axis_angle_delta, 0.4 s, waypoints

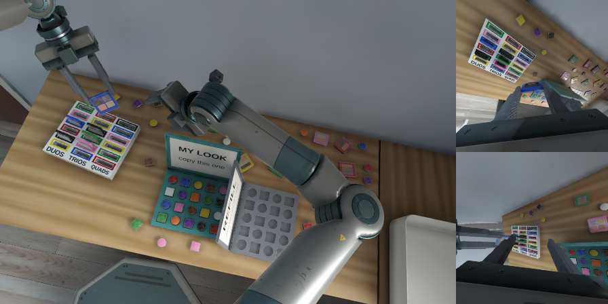R 627 -80 256, 28 54 -79, -35 -71 -61, 86. L 652 99 254, -27 -32 -91, 54 -83 13, 57. Camera 251 -254 978, 38 -2 -93, 14 -99 7

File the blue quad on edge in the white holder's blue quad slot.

right position: 3.7 -10.6 -5.0; rotation: -0.76 0.38 0.52 21.1; gripper: 7.0
left position: 0.0 -0.4 -5.1; rotation: 0.17 -0.54 -0.83 22.1; gripper: 5.3
